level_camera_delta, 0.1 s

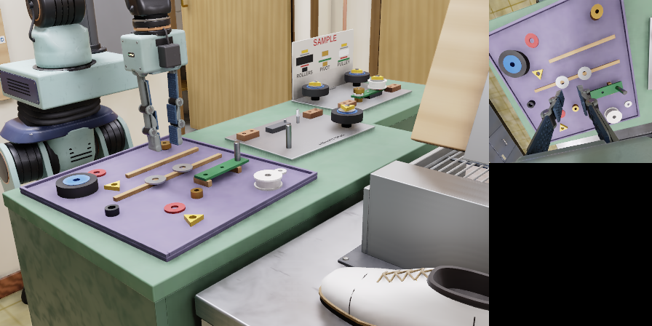R -155 317 971, 2 100 -2, 72 0 70, 34. Base. Camera 417, -1 36 93, 100 4 0

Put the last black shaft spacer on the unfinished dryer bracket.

R473500457500500500500 B500500500
